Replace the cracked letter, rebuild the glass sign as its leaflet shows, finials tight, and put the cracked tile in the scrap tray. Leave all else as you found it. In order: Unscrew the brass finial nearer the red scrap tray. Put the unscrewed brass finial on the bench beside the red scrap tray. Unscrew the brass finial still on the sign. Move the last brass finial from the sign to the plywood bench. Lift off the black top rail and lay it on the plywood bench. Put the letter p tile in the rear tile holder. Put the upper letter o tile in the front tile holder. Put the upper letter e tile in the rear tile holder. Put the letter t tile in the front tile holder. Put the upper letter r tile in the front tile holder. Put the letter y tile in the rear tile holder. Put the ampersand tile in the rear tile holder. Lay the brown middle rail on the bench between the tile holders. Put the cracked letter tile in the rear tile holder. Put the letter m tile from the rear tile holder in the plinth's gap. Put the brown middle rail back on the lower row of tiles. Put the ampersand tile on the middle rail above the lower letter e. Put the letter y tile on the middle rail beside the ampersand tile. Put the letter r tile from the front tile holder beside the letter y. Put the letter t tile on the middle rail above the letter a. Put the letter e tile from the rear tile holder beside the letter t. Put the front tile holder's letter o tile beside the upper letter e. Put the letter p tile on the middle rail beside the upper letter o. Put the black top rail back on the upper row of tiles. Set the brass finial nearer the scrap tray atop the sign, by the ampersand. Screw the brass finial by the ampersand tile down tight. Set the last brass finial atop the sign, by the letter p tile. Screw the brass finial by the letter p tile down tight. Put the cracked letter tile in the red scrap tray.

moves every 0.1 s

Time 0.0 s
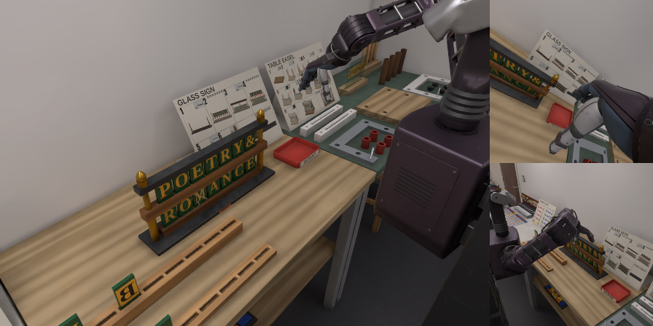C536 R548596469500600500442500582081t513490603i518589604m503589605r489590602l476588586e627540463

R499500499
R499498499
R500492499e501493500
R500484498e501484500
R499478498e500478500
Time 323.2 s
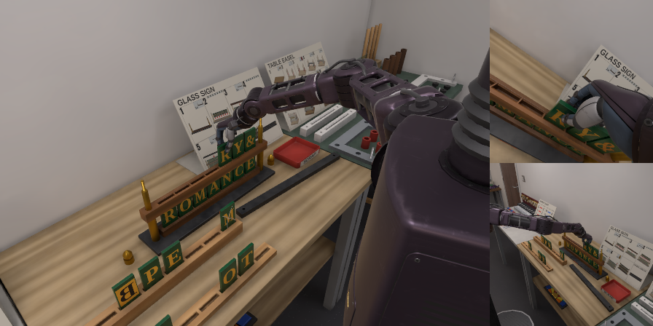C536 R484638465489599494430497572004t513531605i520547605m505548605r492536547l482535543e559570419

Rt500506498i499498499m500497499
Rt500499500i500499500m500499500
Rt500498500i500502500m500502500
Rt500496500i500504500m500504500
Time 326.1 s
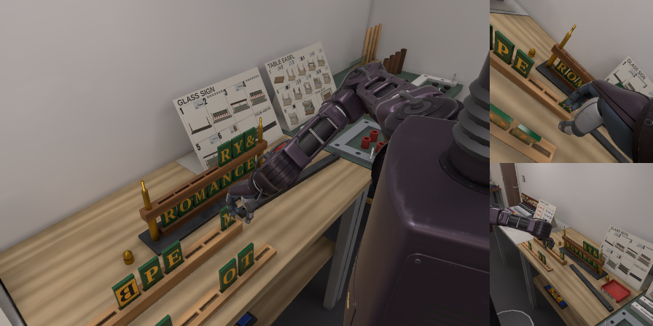C536 R497645396499600500427500568028t512519605i520559605m505560605r492533556l482533550e565572419

R506528463
R504524474500499499500
R502519485
R501512493
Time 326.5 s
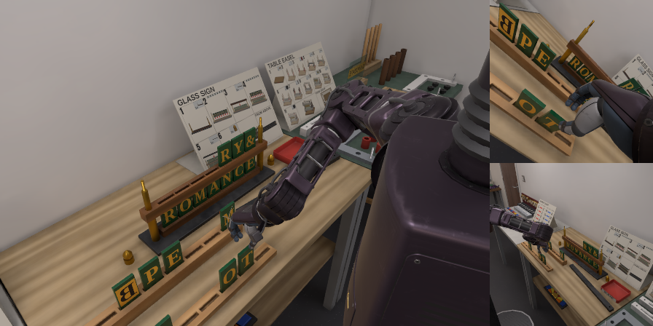C536 R499654387500600500426500567028t512519605i520559605m505560605r492533556l482533550e558581417

R501506498
hold
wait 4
R499499500
hold
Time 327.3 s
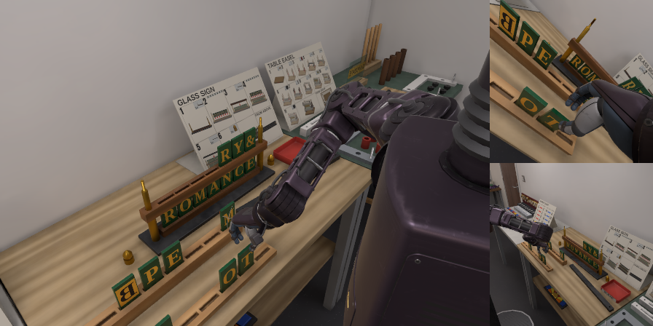C536 R499655387500600500426500567028t512519605i520559605m505560605r492533556l482533550e558582417

hold
hold
R499505499t500506500i500495500m500495500
R499511499
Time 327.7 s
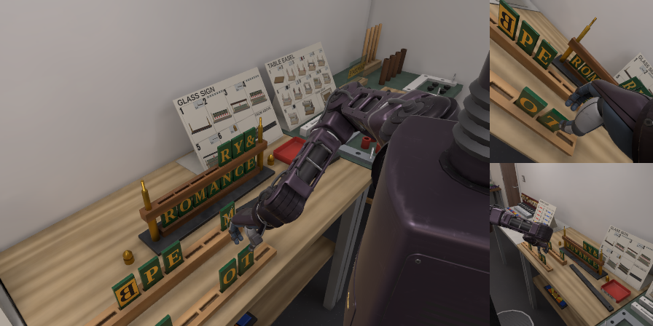C536 R499656387500600500426500567023t513522605i520557605m505558605r492533556l482533550e558582417

R499517499t500506500i500495500m500495500e494506498
R500519499t500505500i500494500m500495500
R500512499t500505500i500495500m500495500
R500505499t500505500i500494500m500495500
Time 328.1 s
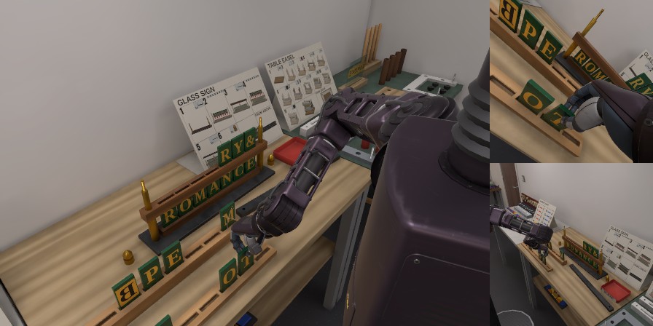C536 R499662387500600500426501567010t513528605i520551606m505551605r492533556l482533550e555585416

Rt500506500i500494500m500495500
Rt500506500i500494500m500495500
Rt500501500i500499500m500495500
Rt500504498i499497499m500499499
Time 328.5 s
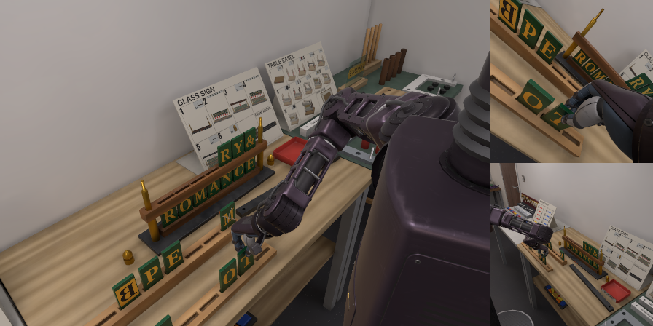C536 R498662387500600500426500567005t513529606i521547606m505547606r492533556l482533550e555585416

Rt501510497i498495498m500498498r500500499l500500499
Rt501515495i498493497m500496497r500500497l500500498
Rl501500498
Rl501500498
Rt501512496m499495498r500500498l501500498
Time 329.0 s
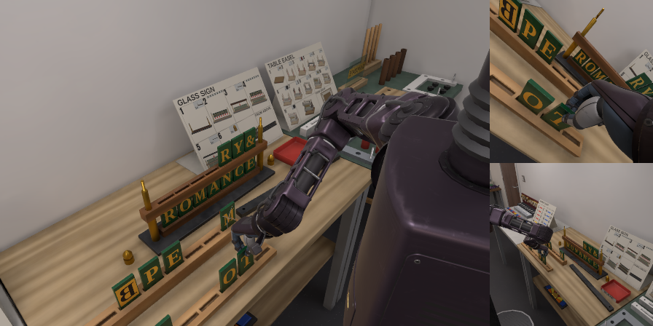C536 R498662387500600500426500567004t512531605i520547606m506548605r492533553l483533548e555585416

R500495499r500500498
R500487499
R500478500i499493498r500500498l500500498
R499473503
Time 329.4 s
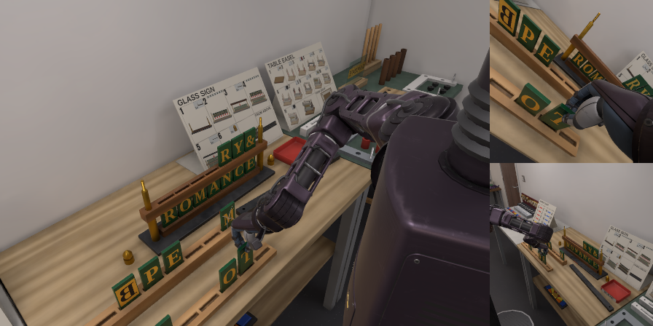C536 R499657387500600500426501567004t512531605i520547606m505548605r492533551l483533546e557583416

R497468513
R494463527t502512496r499501498l500501498
R491462539
R488465547
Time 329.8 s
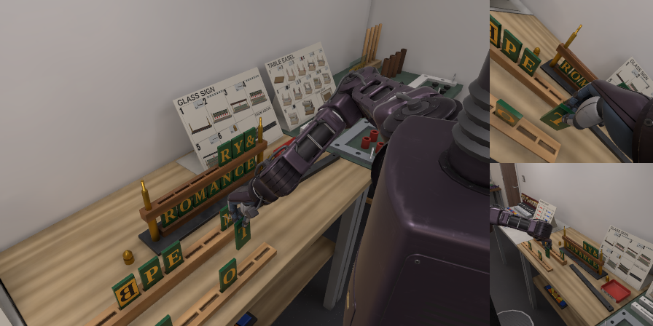C536 R496643397500600500426501567004t512531605i520547606m505548605r492534548l482534544e564573419

R486469552
R484473555r500501499l500501499
R482477556501501500500
R480481556
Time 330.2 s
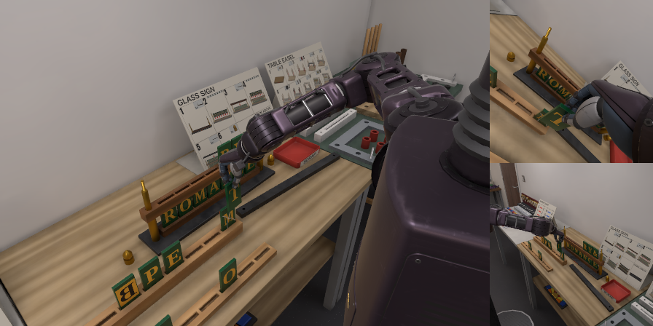C536 R490633420501600500426501568004t512531605i520547606m505548605r492535547l482535543e570566419

R478485557e489495502
R476489556e479496503
R475493551
R475496545
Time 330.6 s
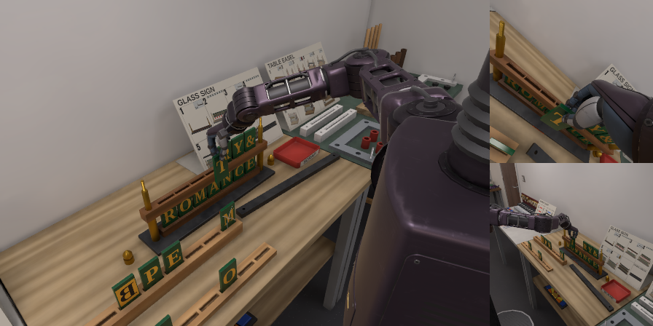C536 R480628443501600500427501568004t512531605i520547606m505548605r492535547l482535543e562565420

R478500534
R483502522
R490502511
hold
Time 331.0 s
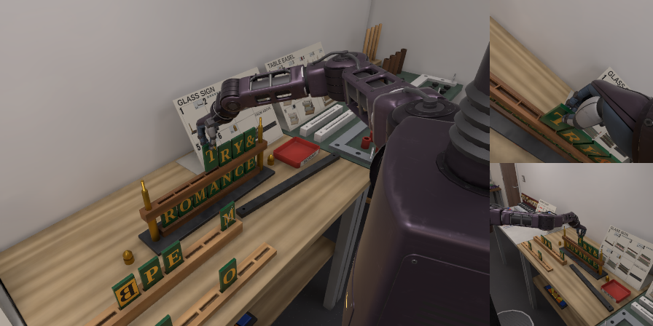C536 R473628454501600500427501568004t512531605i520547606m505548605r492535547l482535543e553566420

hold
hold
hold
hold
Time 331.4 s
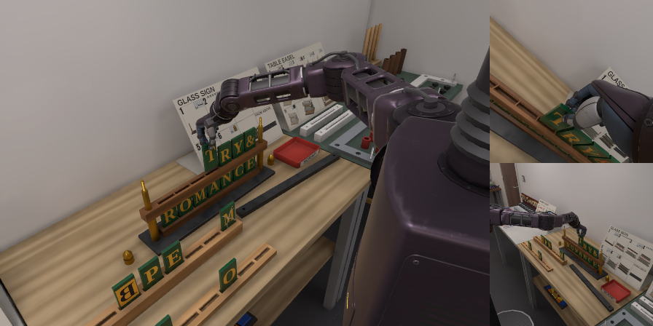C536 R473628454501600500427500568004t512531605i520547606m505548605r492535547l482535543e553566420

R501500498
hold
R501499498
hold
hold
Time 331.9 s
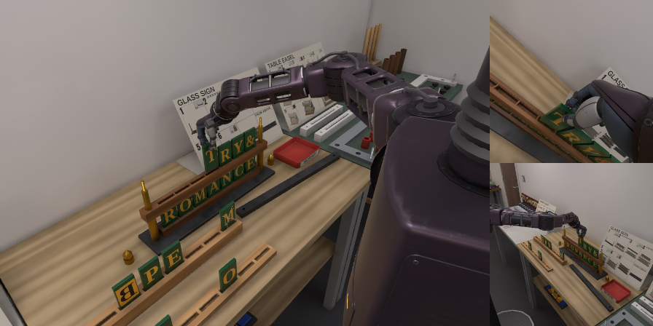C536 R473629454501600500427500568004t512531605i520547606m505548605r492535547l482535543e553566420

R500501498501502501500
R501503498502504503500
R501503499502504503500
R501501499
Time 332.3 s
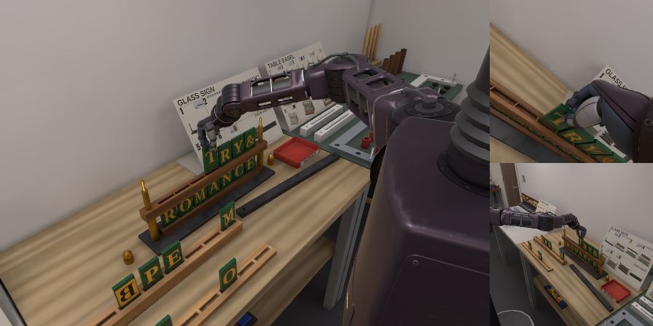C536 R473630454498600502430497571004t512531605i520547606m505548605r492535547l482535543e554567420

R501500499501501501500
R501500498
hold
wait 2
R500500499500501500500
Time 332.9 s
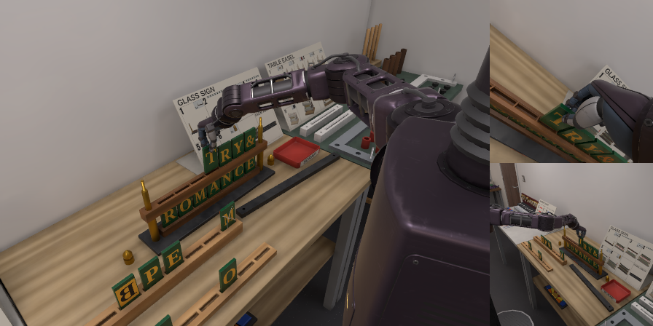C536 R473630454497600503430496571004t512531605i520547606m505548605r492535547l482535543e554567420

R501501499
R501504499500501499500
R500506498
R500507498
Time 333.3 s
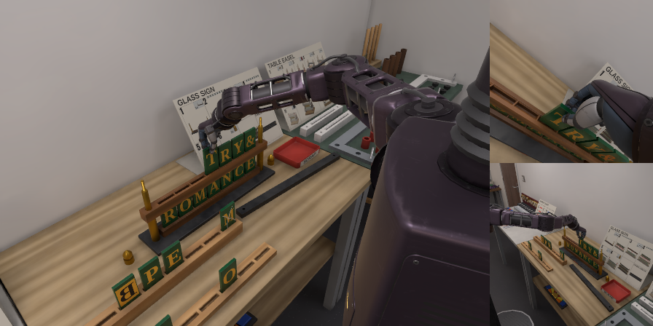C536 R474632454498600503431497572004t512531605i520547606m505548605r492535547l482535543e553568420

R500507498
R500508499
R500508499
hold
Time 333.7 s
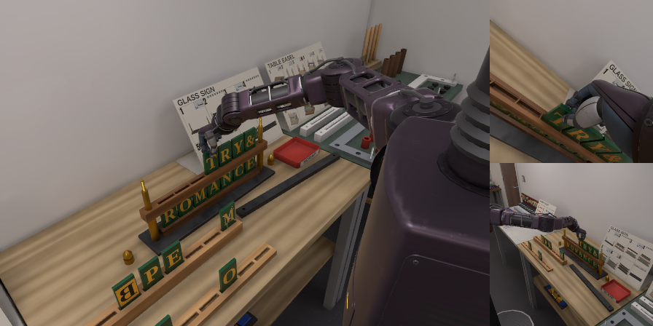C536 R473635454498600503431497572003t512531605i520547606m505548605r492535547l482535543e552569419

R501501498
hold
hold
hold
Rt501506498i499497499m500497499r500501500
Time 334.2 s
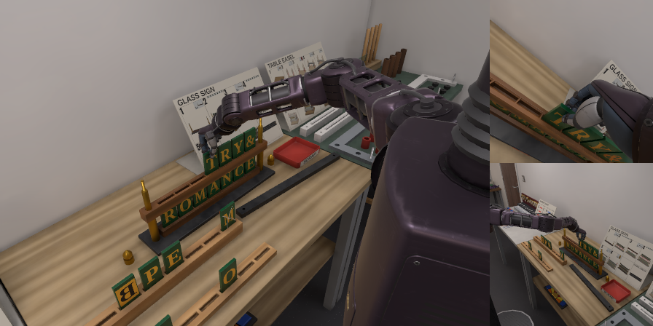C536 R474635454498600503431496572003t512531605i520547606m505548605r492535547l482535543e552569419

Rt501500500i500499500m500499500r500500499
Rt500498500i500502500m500502500r500499500
Rt500496500i500505500m500505500r500499500
Rt500491499i500511499m500511499r500500501l500499501
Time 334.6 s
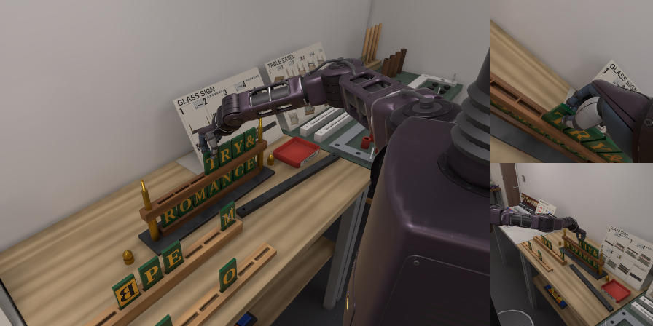C536 R474636454498600503431497572010t512528605i520550606m505551605r492534547l482535542e552569419

Rt500489499i500513499m500511500r500501504l500499503
Rt500492500i500509500m500507500r500499504l500498505
Ri500504500r500499503
Rr500499505l500500502
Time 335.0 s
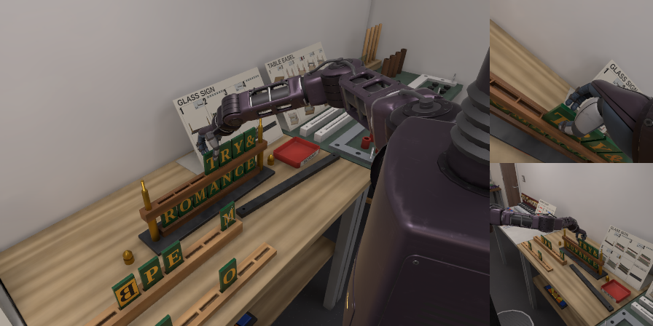C536 R474636454498600503431497572029t512518605i520560605m505560605r492534551l482533547e552569419

Rl500500501
Rl500500501
hold
R500493499l500500501
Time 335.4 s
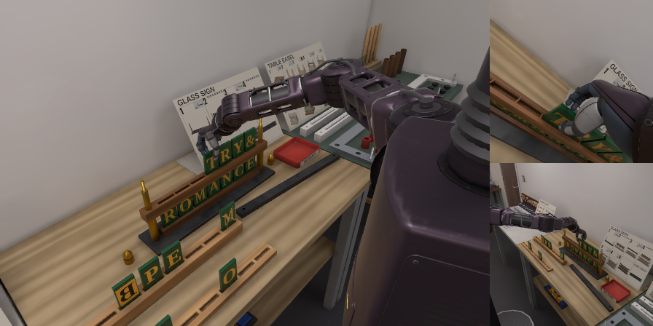C536 R474636454498600503431497572029t512518605i520560605m505560605r492533555l482533548e552569419

R500483498t501501500l501500502
R498478489
R493482474
R488489459500499500500
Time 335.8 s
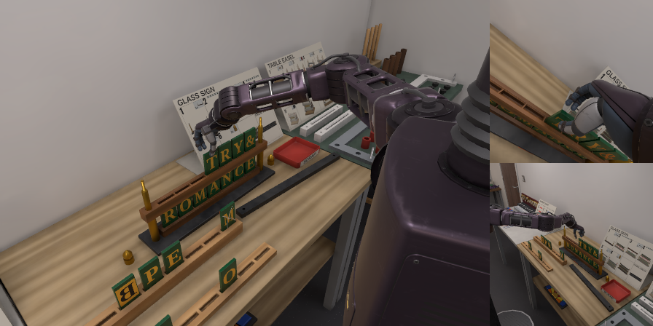C536 R472629447498600503431496572028t513519605i520560605m505560605r492534555l482533550e554567420

R486497449
R485502445499498499500e488501499
R484506445499498499500
R484508445499498499500
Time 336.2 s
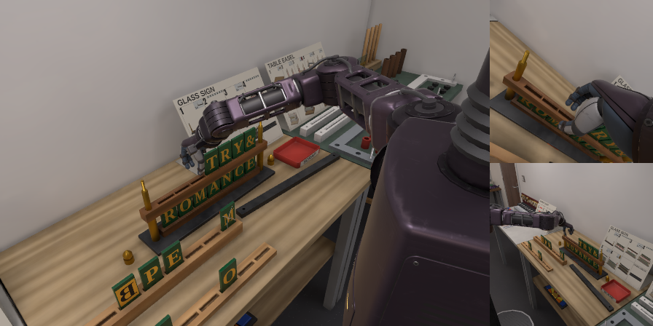C536 R466630426498600502429497571028t513519605i520560605m505560605r492534555l482533550e549568419

R485511444499498499500
R485513445499498499500
R485516446499498499500
R485518447499498499500e469514488
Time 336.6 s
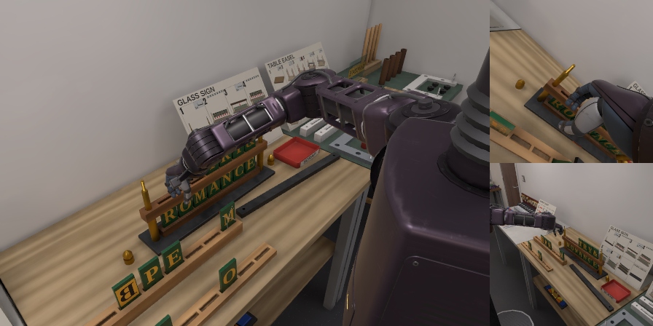C536 R460636404500600501428499569028t513519605i520560605m505560605r492534555l482533550e538573416

R486521449e467515485
R488524455499499499500e471517484
R490526463e476519484
R494523476e485515488
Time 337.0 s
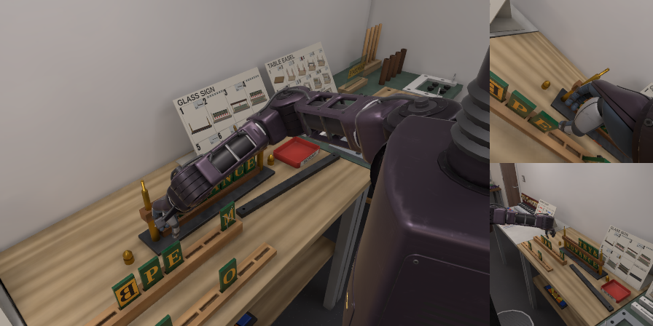C536 R455646387501600500427501568028t513519605i520560605m505560605r492534555l482533550e526580410

R497518487
R500511494
R500504497
hold
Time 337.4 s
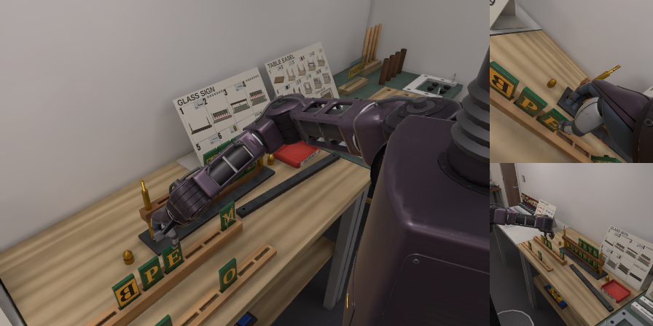C536 R454650385501600500427501568028t513519605i520560605m505560605r492534555l482533550e524584407

hold
hold
R501505500t500506500i499495500m500495500
R501511500500499501500
R501516500t500506500i500495500m500495500
